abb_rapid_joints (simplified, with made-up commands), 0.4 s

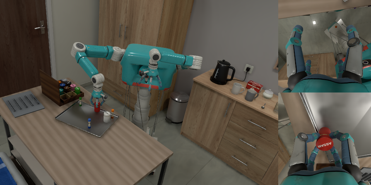R joints 86 78 -97 117 -87 67 -46, 403 -333 67, 0 0 -100, 17 -99 0, 38, tips 0 -26 123, 26 0 123, 0 25 123, -25 0 123. L joints 113 35 -73 86 -66 97 -13, 418 31 308, 0 0 -100, 0 -100 0, 126, tips 0 73 123, 73 0 123, 0 -73 123, -73 0 123. Torso joints 423. Base. Camera 1819 7 1071, -86 -3 -51, -10 99 12
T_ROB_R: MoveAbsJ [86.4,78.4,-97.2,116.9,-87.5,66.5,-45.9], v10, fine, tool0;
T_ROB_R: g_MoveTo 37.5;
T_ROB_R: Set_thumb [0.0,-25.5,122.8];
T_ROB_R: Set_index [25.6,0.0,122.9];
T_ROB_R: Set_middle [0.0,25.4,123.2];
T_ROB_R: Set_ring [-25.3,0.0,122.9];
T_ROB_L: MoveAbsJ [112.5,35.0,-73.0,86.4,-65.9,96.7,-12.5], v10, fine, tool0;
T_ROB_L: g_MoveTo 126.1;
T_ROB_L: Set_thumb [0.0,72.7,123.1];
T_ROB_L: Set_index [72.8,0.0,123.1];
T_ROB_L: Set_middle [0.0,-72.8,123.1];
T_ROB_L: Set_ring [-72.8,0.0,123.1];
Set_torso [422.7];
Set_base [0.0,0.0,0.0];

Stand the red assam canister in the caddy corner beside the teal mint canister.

T_ROB_R: MoveAbsJ [93.5,82.0,-95.1,117.8,-80.2,73.0,-48.3], v200, fine, tool0;
T_ROB_R: g_MoveTo 22.5;
T_ROB_R: Set_thumb [0.0,-11.6,117.1];
T_ROB_R: Set_index [6.0,0.0,114.2];
T_ROB_R: Set_middle [0.0,5.0,114.5];
T_ROB_R: Set_ring [-6.1,0.0,114.5];
Set_base [0.3,0.0,0.0];
